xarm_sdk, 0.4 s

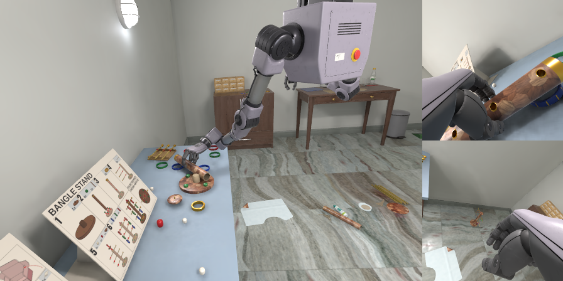R 516 -369 1103, 0 0 -100, 97 26 0, 23, tips 15 28 124, 22 65 126, 5 66 125, -11 40 66, -27 37 60. L 448 443 804, -10 45 -89, 15 -87 -46, 33, tips 14 -22 124, 23 -70 125, 5 -71 125, -12 -41 58, -27 -38 53. Base. Camera -636 837 1380, 83 -42 -36, -47 -88 -7
right.set_servo_cartesian([516.3, -368.6, 1102.6, -179.9, 0.1, 105.0])
right.set_gripper_position(203)
right.move_thumb(14.7, 27.6, 124.3)
right.move_index(22.1, 65.5, 125.5)
right.move_middle(5.0, 65.5, 125.2)
right.move_ring(-11.3, 40.2, 66.0)
right.move_little(-27.0, 37.4, 59.6)
left.set_servo_cartesian([448.5, 442.7, 803.6, -152.3, 1.5, 10.2])
left.set_gripper_position(296)
left.move_thumb(14.2, -22.2, 123.9)
left.move_index(22.6, -70.2, 125.2)
left.move_middle(5.0, -71.1, 124.8)
left.move_ring(-11.5, -40.6, 58.0)
left.move_little(-27.3, -38.1, 53.4)
base.move(0.0, 0.0, 0.0)

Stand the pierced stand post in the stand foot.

right.set_servo_cartesian([516.3, -368.5, 1102.6, -179.9, 0.1, 105.0])
right.move_thumb(14.8, 27.3, 124.3)
right.move_index(22.2, 65.6, 125.6)
right.move_middle(5.0, 65.7, 125.3)
right.move_ring(-11.3, 40.4, 66.6)
right.move_little(-27.0, 37.6, 60.2)
left.set_servo_cartesian([459.9, 435.3, 844.5, -153.4, -0.2, 8.8])
left.set_gripper_position(166)
left.move_thumb(19.7, -63.5, 106.6)
left.move_index(20.6, -47.3, 117.8)
left.move_middle(5.0, -50.1, 116.5)
left.move_ring(-11.4, -41.0, 57.2)
left.move_little(-27.2, -38.9, 51.9)
